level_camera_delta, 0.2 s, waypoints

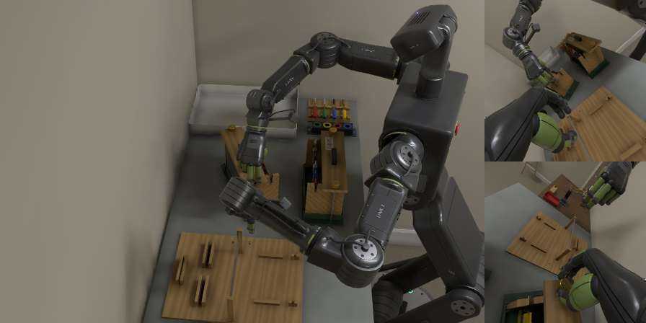R 33 1218 1292, 0 100 -1, -25 0 -97, 15, tips 15 31 124, 24 59 124, 6 64 125, -10 42 56, -22 42 51. L 20 1146 1048, 0 100 -1, -21 -1 -98, 31, tips 15 -24 124, 23 -70 125, 6 -69 125, -10 -40 66, -21 -39 59. Base. Camera 1390, -1 67 74, 100 1 0

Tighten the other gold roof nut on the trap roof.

R500499500500500500485t498507498i500498500m500496499r500500500l500499501 L500500500t500500500i500500500m500500500r500500500l500500499 B500500500
